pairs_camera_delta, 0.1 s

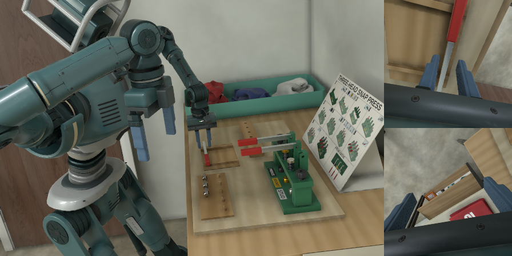R -69 26 800, 12 91 39, 38 -40 83, 110. L 48 63 1545, 12 91 38, -99 13 0, 29. Base. Camera 735, -12 -91 -39

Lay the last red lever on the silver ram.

R: position x=+0 y=+0 z=+0 | L: position x=+1 y=+4 z=+1 rotation rx=+0.0 ry=+0.0 rz=+0.0 | base forward=+0 left=+0 turn_left=+0.0
